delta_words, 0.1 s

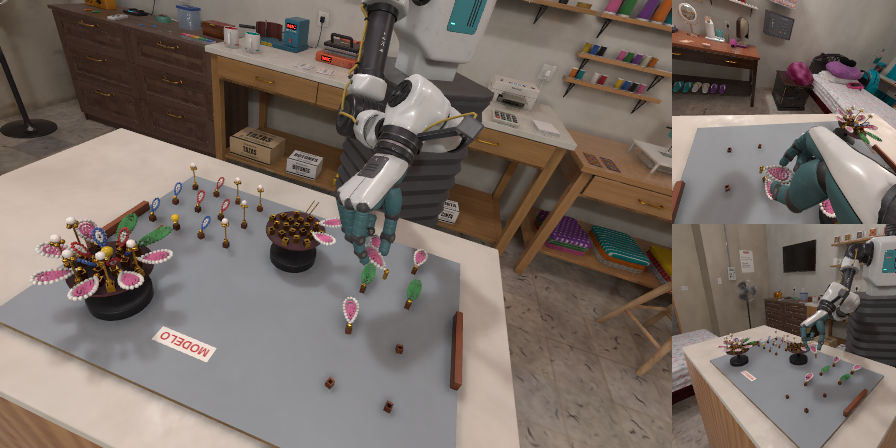R 110 321 369, 20 93 -30, -79 -2 -61, 13, tips 15 27 124, 15 66 125, 7 44 71, -10 40 63, -22 39 57. Base. Camera 475, 10 60 79, 99 -16 0

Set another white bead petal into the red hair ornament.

R left 16 away 7 ccw 10 close 4t500502500i500497500m500500500r500500500l500500500 B500500500
